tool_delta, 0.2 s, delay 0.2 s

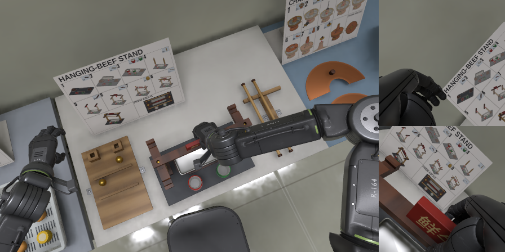R 40 778 176, 2 99 -15, -45 14 88, 20, tips 13 25 107, 19 58 105, 2 57 103, -10 69 102, -23 71 91. L -343 674 148, -5 94 33, 15 33 -93, 46, tips 7 -11 104, 18 -69 105, 3 -69 105, -10 -67 102, -23 -69 92. Base. Camera 1047, 0 96 28, 100 0 0

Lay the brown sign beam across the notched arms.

R500502512500500500485t501532488i499486496m501487495r500500500 L500500500500500500499t500500500i500499500m500500500r500501500l500499500 B500500500
